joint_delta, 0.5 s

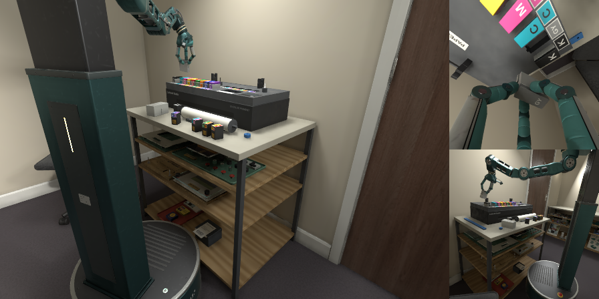R joints -18 67 45 -36 -105 -75, 701 150 1047, 29 15 -94, 1 99 16, 23, tips 0 -19 152, 17 10 152, -17 10 152. Torso joints 680. Base. Camera -582 -636 1107, 85 35 -38, 39 -92 2

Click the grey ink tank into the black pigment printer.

R499423672519588100485t500513494i477493488m522493489 B500500500
